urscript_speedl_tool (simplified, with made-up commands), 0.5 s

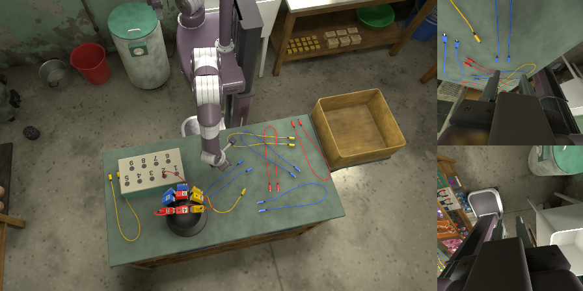R -304 1197 1287, 0 100 0, -20 0 98, 26. L 37 1248 485, 26 93 26, -56 -7 82, 44. Base. Camera 1446, 1 91 41, 100 -1 0

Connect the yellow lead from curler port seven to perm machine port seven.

right: speedl(in_tool([0.000, -0.001, -0.001, 0.00, 0.00, 0.00]), a=5)
right: rq_move(184)
left: speedl(in_tool([0.053, -0.202, 0.182, -0.03, -0.23, -0.24]), a=5)
left: rq_move(135)
set_base([0.000, 0.000, 0.000])
